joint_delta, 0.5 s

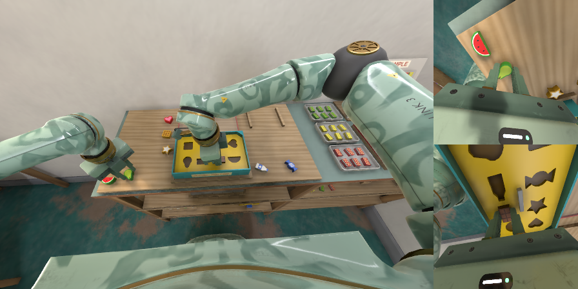R joints 101 9 -105 106 -125 107 -26, 387 -24 68, 0 -21 -98, 100 -1 0, 21. L joints 64 66 -70 129 105 -107 -33, 374 281 36, 0 0 -100, 79 -62 0, 27. Torso joints 284. Base. Camera 159 -5 487, 56 -4 -83, -7 -100 0

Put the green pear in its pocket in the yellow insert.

R500500500498500500499515 L500499500499499500500495 B500500500
